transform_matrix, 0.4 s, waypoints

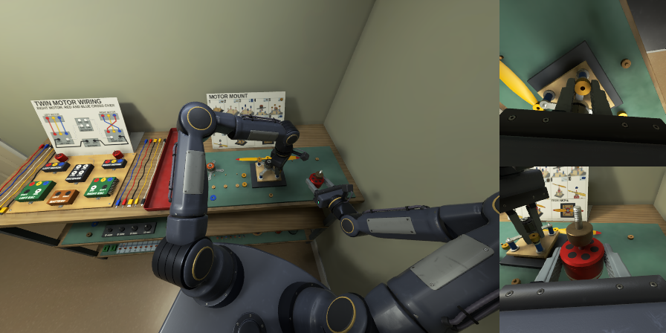R 504 -100 132, 78 57 -26, 59 -81 0, 57. L 523 59 102, 0 0 -100, -97 24 0, 22. Base. Head 20 52. Camera 45 25 717, 58 21 -79, 35 -94 0
right matrix: 0.211 0.588 0.781 0.504 0.152 -0.809 0.568 -0.100 0.966 -0.001 -0.260 0.132; gripper: 0.057
left matrix: -0.244 -0.970 0.000 0.523 -0.970 0.244 -0.003 0.059 0.003 -0.001 -1.000 0.102; gripper: 0.022
base: 0.000 0.000 0.000
head: 0.352 0.901

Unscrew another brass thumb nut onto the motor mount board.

right matrix: 0.210 0.588 0.781 0.504 0.152 -0.809 0.568 -0.100 0.966 -0.001 -0.259 0.132; gripper: 0.047
left matrix: 0.657 -0.754 0.002 0.523 -0.754 -0.657 -0.001 0.060 0.002 0.000 -1.000 0.102; gripper: 0.000
base: 0.000 0.000 -0.001
head: 0.336 0.898
